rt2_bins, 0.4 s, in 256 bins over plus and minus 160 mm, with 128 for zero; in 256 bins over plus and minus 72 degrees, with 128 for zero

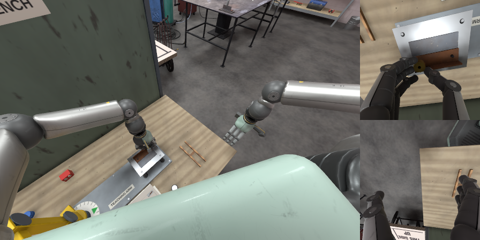R 375 -421 216, 15 -8 -99, -48 87 -14, 126, tips 0 -86 138, 23 85 140, 0 85 140, -23 84 140. L 458 73 140, -1 -1 -100, -21 98 -1, 19, tips 0 17 145, 23 -14 147, 0 -19 147, -23 -10 147. Base. Camera 123 -22 836, 54 -16 -83, -28 -96 0

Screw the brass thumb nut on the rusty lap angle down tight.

0 128 128 128 128 128 128 0 128 128 128 128 128 128 128 128 128 128 128 128 128 128 128 128 128 128 252 128 118 124 128 133 126 128 132 127 128 132 126 128 128 128
